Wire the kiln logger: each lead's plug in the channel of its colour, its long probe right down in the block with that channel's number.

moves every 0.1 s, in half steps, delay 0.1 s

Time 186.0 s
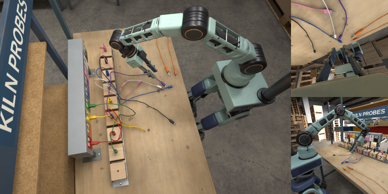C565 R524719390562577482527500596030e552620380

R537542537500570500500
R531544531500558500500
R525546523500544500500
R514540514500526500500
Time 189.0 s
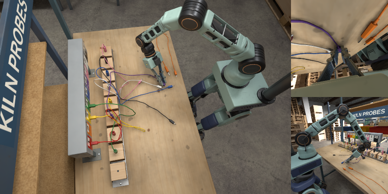C565 R539745391543576451575500566012e553623394

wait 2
R500490500
R500474500
R498448500
R498428500500504500500
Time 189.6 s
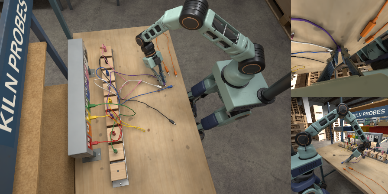C565 R539743391542576452575500566012e554621394

R490410496500512500500
R480400493500524500500
R468400489500540498500
R458402485498556498500
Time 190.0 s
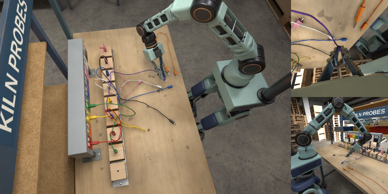C565 R537724390537577448581500559012e562609392

R449404482498566500500
R445406480498572500500
R441404478500576500500
R439406476500576500500
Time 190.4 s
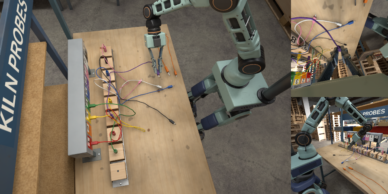C565 R528706387514577438598500522012e575596390

R439414474500576500500
R437428474500576500500
R431452470500574500500
R425480466500574502500
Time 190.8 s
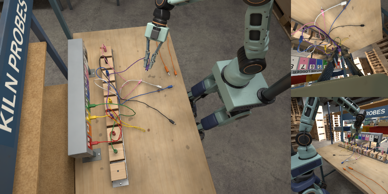C565 R513684381473577442591500458012e594584383

R415508463500576502500
R411530463500576502500
R405542461500572502500
R401544463502564500500
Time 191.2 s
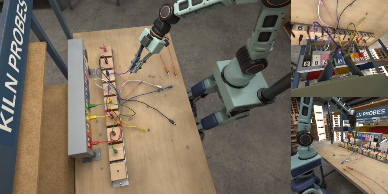C565 R495684373446576464555499416012e601581376

R397542467502548500500
R393540469502534502500
R395534475500520502500
R405524481
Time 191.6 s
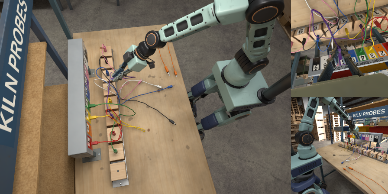C565 R473693366437577487519500402012e587588365

R424516488
R442510490
R462506493
R478502497
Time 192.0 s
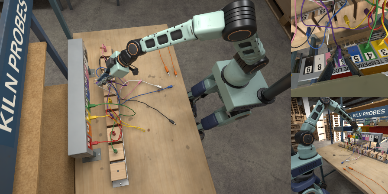C565 R456697362437577489516499401012e574598358

hold
R498500500
hold
hold
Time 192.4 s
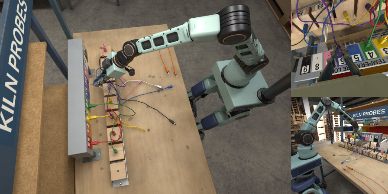C565 R453697362436576489516500401012e572600357

R500502500
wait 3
R498500500
R496500500
R492500498
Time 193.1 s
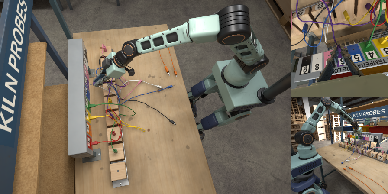C565 R453697362436576489516500401012e572600357

R490498498
R488500498
R486500498
R488500498
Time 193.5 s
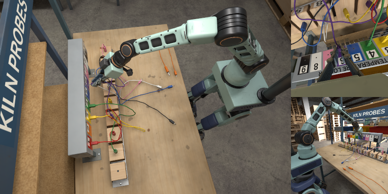C565 R450697362437576489516500401012e571601356

R492500496
R492500498
hold
hold
R478504495
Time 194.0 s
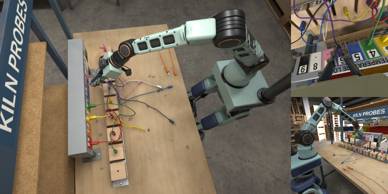C565 R450697362437577489516500401012e570602356

R466506493
R466506493
R468508493
R472508495
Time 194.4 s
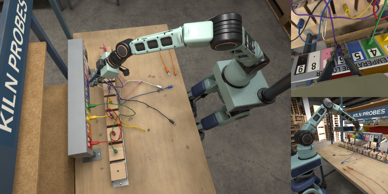C565 R447697361438577489516499401012e567605355

hold
hold
R490504496
R504502500
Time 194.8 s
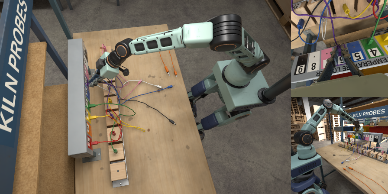C565 R447697361438578489516499401012e567606354

R506500500500500504500
hold
hold
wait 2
R506500500500500500510
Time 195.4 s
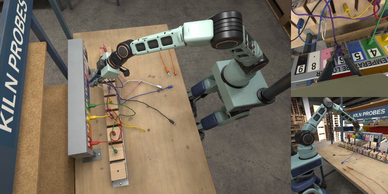C565 R447697361436576489516500401012e569604355

R506498500500500500506
R508494500500500500515
R512486502
R524478505500500498510
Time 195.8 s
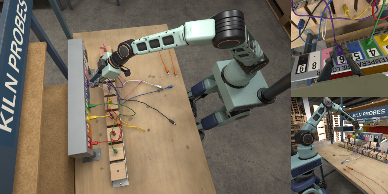C565 R448696361436576490516500401025e569603355

R546466509
R566460512500496500500
R585462519500484500500e567444538
R593472525500470498500
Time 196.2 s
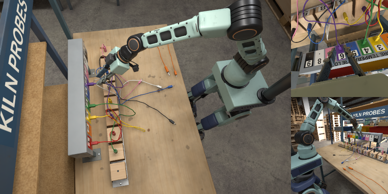C565 R460689363436576488519500402030e578595357

R591482531500452498500
R585488535500438498500
R581492536500426498500
R577496536500420498500
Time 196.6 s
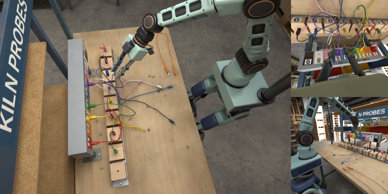C565 R479685370446577466554501416030e589586371

R571504536498420498500
R567514534498420498500
R561532530498418498500
R557548528500418498500
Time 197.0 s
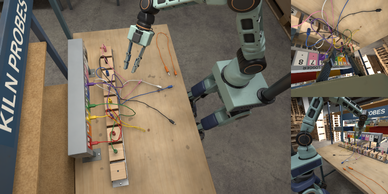C565 R494686377474577441592501460030e583590382

R551564526500420498500
R547570521498420500500
R545574519498420500500
R543576519500420498500
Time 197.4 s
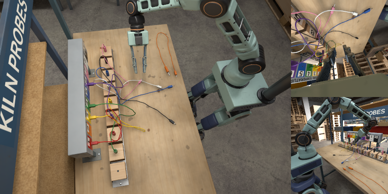C565 R505700383512577437598501520030e567603390

R543574517502422500500
R545574517500422500500
R544574515500426500500e459554473
R540576515502432500500
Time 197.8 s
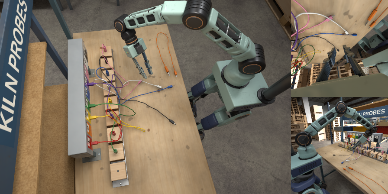C565 R515716387546576454570500571030e555618391

R532572509502444500500
R524564507500460500500
R514550506500476500500
R506534502
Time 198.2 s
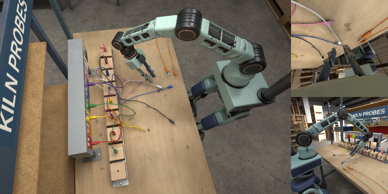C565 R521731389559576474539500592030e549627385

R500516500
hold
hold
hold
hold
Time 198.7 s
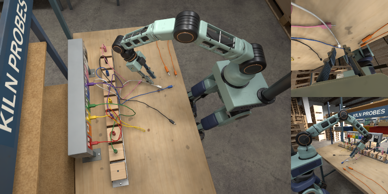C565 R521734389560576476538500593030e548630385

R508504496500500500497
R518510491500502500493
R526516487500504500500
R532520485500504500496
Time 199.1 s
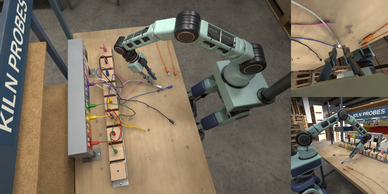C565 R524736388559576475539500592023e548629384

R532524485500504500500
R530528487500504500500
R520530491
R510530496
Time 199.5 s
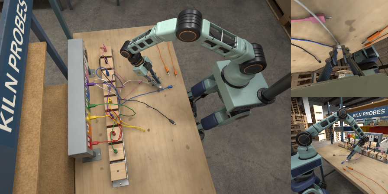C565 R531741385559576473541500591020e549627383

R506524498
R502514498
hold
R500504500
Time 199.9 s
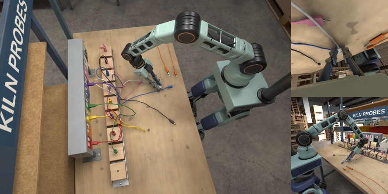C565 R532745384559576473541500591020e548629383

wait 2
R500504500500502502490
R500504500500502502490
R500504500500500500490
R498504498500500500487
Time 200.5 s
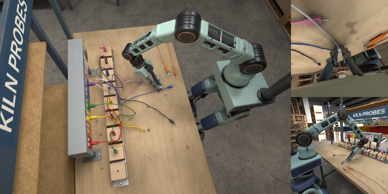C565 R532745385558577473542500591012e548628384

hold
hold
hold
hold
R498490498
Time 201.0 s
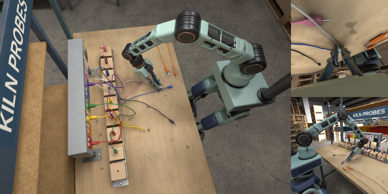C565 R532745385558577473542500591012e548629384

R498472498
R498446500
R498426500500504500500
R490410502500516498500
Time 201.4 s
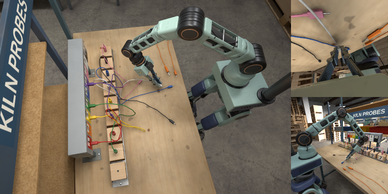C565 R531739384558577473542500591012e550624383

R482404507500530498500
R470406511500546498500
R462412511498560500500
R456416513498570500500
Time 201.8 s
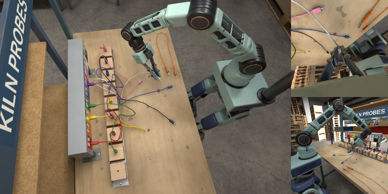C565 R526717386548577459565500576012e557613386

R456418513498576500500
R454420511500578500500
R454420511500578500500
R454420509500576500500
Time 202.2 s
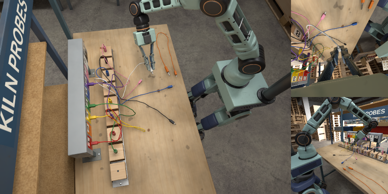C565 R517699388518577439596500528012e567603391

R452422511500576500500
R450434510500576500500
R446448510500578500500
R440474510500576500500
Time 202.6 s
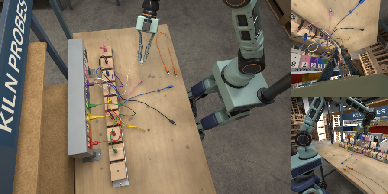C565 R506683391481577439596500471012e581592389

R432498510500578502500
R426522510500578502500
R422534510502578500500
R418538509502574500500
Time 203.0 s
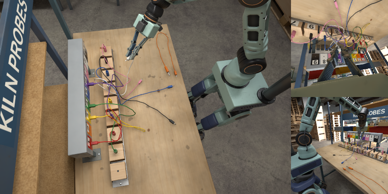C565 R493683393453576455569500428012e590586383

R414538505502568500500e475514457
R408540499502554500500e451528455
R400538493502538502500
R398534489502522502500
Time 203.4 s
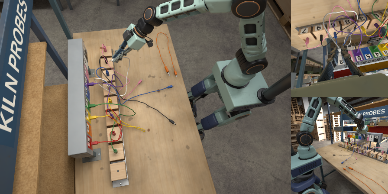C565 R472692394438577485523499403012e584589375

R404526487
R417518485502502502500
R438510488
R460504491
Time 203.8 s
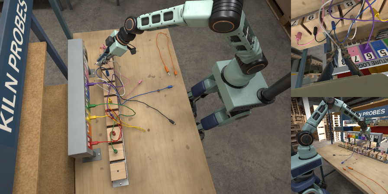C565 R454696392437577490515500401012e569600369

R476502495500498500500
R490502496
R498502498
hold
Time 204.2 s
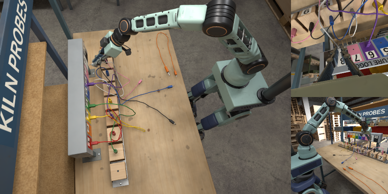C565 R448697390436577490516500401012e565604368

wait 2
R498500500
R496500500
R492500502
R490498500
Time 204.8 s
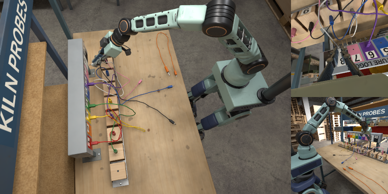C565 R448697390437577490516500401012e565604369

R488498500
R486500498
R488502498
R490500498
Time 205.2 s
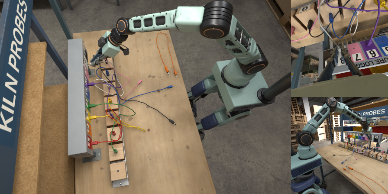C565 R445697390437577490516500401012e563606368

hold
hold
hold
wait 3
R480502497
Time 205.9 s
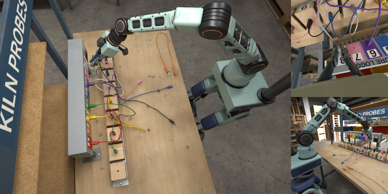C565 R445697390437577490516500401012e563607368

R466504495
R466506495
R466508495
hold
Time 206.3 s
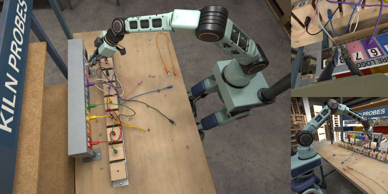C565 R442697390438578489516499401012e560610368

hold
R490504498
R502500500
R506500500
